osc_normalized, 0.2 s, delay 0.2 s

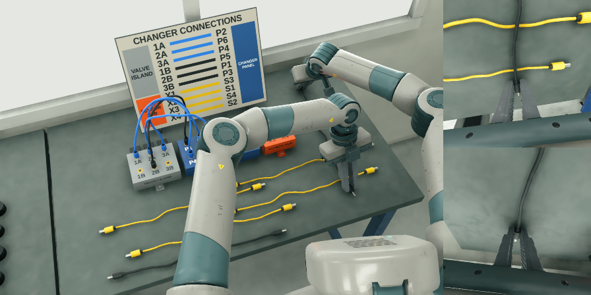R 892 -270 17, 49 0 -87, 0 100 0, 13. L 478 -264 19, -30 -15 -94, 15 -98 11, 13. Base. Camera -70 203 1053, 59 -11 -80, -24 -97 -4

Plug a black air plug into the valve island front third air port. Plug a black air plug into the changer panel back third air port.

[-0.066, 0.115, 0.137, 0.131, 0.147, -0.136, 1.00, 0.017, 0.219, 0.142, 0.058, -0.186, 0.029, 0.99, 0.000, 0.000, 0.000]
